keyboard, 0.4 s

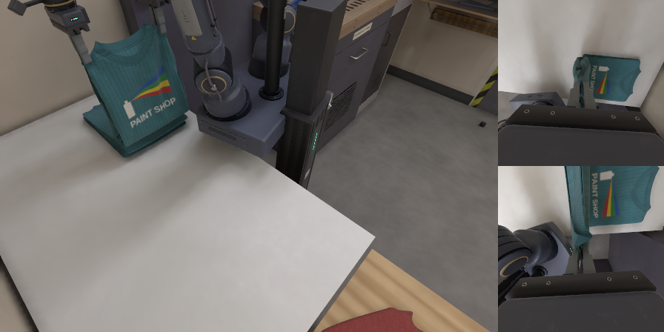R -268 384 896, 5 100 -5, -72 7 69, 7. L -430 383 718, 5 100 -5, -72 7 69, 6. Base. Camera 756, 0 75 66, 100 0 0

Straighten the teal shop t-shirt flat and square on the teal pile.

R> d7 f6 s7 x1 L> d7 f7 s6
